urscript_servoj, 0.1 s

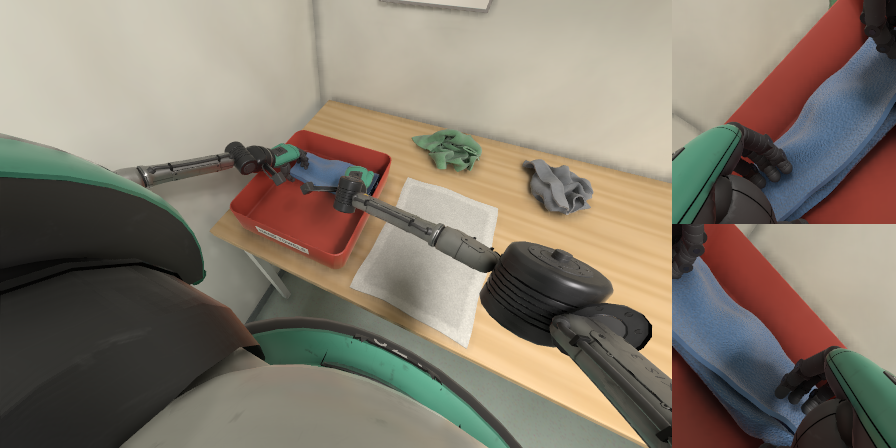R joints 60 -9 -92 61 6 -62 79, 519 190 831, 27 0 -96, 93 25 26, 45, tips 15 16 124, 21 75 127, 4 78 126, -14 75 123, -29 78 110. L joints 18 70 -40 93 52 -15 13, 519 389 833, 28 0 -96, -93 26 -27, 44, tips 15 -17 125, 21 -76 126, 4 -76 126, -14 -78 123, -29 -77 111. Torso joints 316. Base. Head 26 54. Camera 89 32 1358, 48 25 -84, 43 -90 -2
servoj([1.0426, -0.1523, -1.6113, 1.0711, 0.0964, -1.0746, 1.3722]) # right
rq_move(134) # right
set_thumb([0.015, 0.016, 0.124]) # right
set_index([0.021, 0.075, 0.127]) # right
set_middle([0.004, 0.078, 0.126]) # right
set_ring([-0.014, 0.075, 0.123]) # right
set_little([-0.029, 0.078, 0.110]) # right
servoj([0.3056, 1.2248, -0.7024, 1.6154, 0.9135, -0.2613, 0.2277]) # left
rq_move(138) # left
set_thumb([0.015, -0.017, 0.125]) # left
set_index([0.021, -0.076, 0.126]) # left
set_middle([0.004, -0.076, 0.126]) # left
set_ring([-0.014, -0.078, 0.123]) # left
set_little([-0.029, -0.077, 0.111]) # left
set_torso([0.316])
set_base([0.000, 0.000, 0.0000])
set_head([0.4477, 0.9493])

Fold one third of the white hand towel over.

servoj([1.0423, -0.1507, -1.6081, 1.0763, 0.1016, -1.0759, 1.3695]) # right
rq_move(102) # right
set_thumb([0.015, 0.010, 0.125]) # right
set_index([0.021, 0.083, 0.126]) # right
set_middle([0.004, 0.083, 0.125]) # right
set_ring([-0.012, 0.083, 0.121]) # right
set_little([-0.027, 0.085, 0.109]) # right
servoj([0.3096, 1.2273, -0.7060, 1.6180, 0.9223, -0.2640, 0.2248]) # left
rq_move(104) # left
set_thumb([0.015, -0.011, 0.125]) # left
set_index([0.021, -0.083, 0.125]) # left
set_middle([0.004, -0.083, 0.125]) # left
set_ring([-0.012, -0.083, 0.121]) # left
set_little([-0.028, -0.084, 0.110]) # left
set_base([0.000, 0.000, -0.0001])
set_head([0.4466, 0.9494])
